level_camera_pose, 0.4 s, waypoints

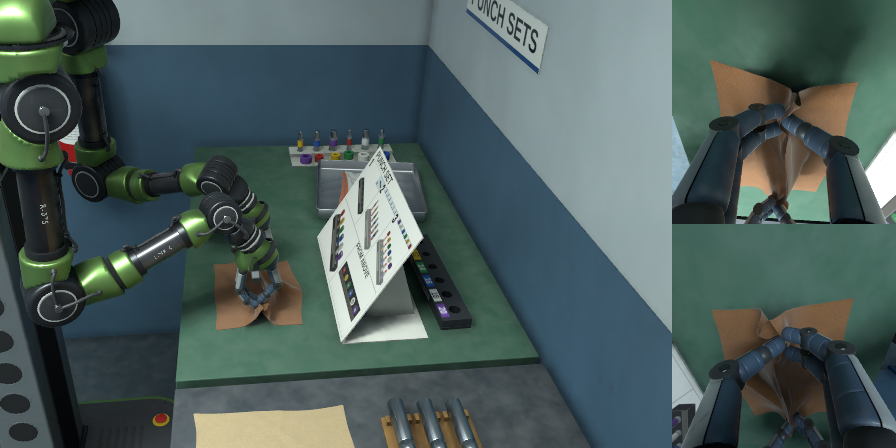R -132 925 1183, 0 100 0, -99 0 -17, 0, tips 0 -7 143, 12 6 144, -12 6 144. L -162 932 1350, 0 100 0, 98 0 19, 0, tips 0 7 142, 12 -8 144, -12 -8 144. Base. Camera 1798, 2 52 85, 100 -4 0
R467731546500600500401500483000t500500500i500500500m500500500 L459733587500600500598500519000t500500500i500500500m500500500 B500500500

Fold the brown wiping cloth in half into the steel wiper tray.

R467726546500600500401500484000t500516492i500487494m500489495 L460726588499600500598501518000t500485492i500511495m500512495
